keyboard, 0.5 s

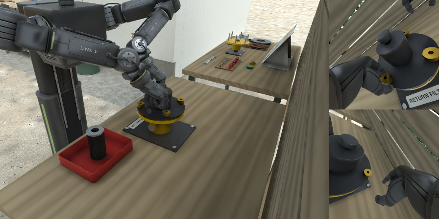R -9 397 659, 0 100 0, 100 0 7, 22, tips 12 15 104, 13 63 106, 5 37 62, -8 35 54, -18 33 49. L -18 437 873, -2 100 0, -94 -2 33, 19, tips 14 -17 105, 13 -61 106, 6 -37 60, -9 -34 52, -19 -34 46. Base. Camera 572, 2 51 86, 100 -4 0

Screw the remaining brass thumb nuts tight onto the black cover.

R> a6 r3 s11 q3 x1 ring 0 -1 1 L> s1 q43 x9 thumb 0 -6 0 index 0 6 0 ring 0 0 3 little 1 1 4
